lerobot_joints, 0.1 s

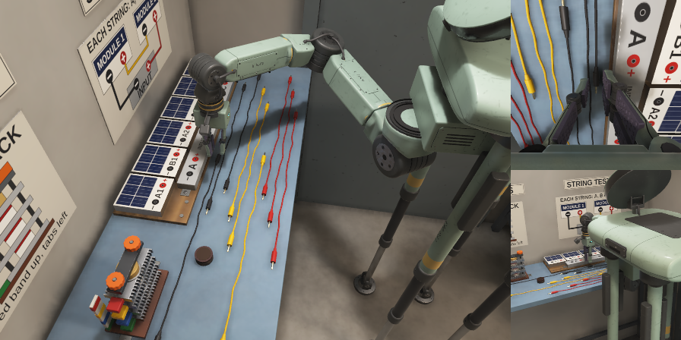R joints 60 103 -78 103 -74 98 -42, 703 -58 58, 0 0 -100, 100 -5 0, 20. Torso joints 575. Camera 499 699 806, 8 -67 -74, -99 -12 -1
{"j1.pos": 60.2, "j2.pos": 103.3, "j3.pos": -78.3, "j4.pos": 102.8, "j5.pos": -74.1, "j6.pos": 98.2, "j7.pos": -42.1, "grip.pos": 17, "t1.pos": 574.6}

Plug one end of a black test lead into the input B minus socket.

{"j1.pos": 60.0, "j2.pos": 102.9, "j3.pos": -78.9, "j4.pos": 103.1, "j5.pos": -74.7, "j6.pos": 97.6, "j7.pos": -41.8, "grip.pos": 17, "t1.pos": 574.5}
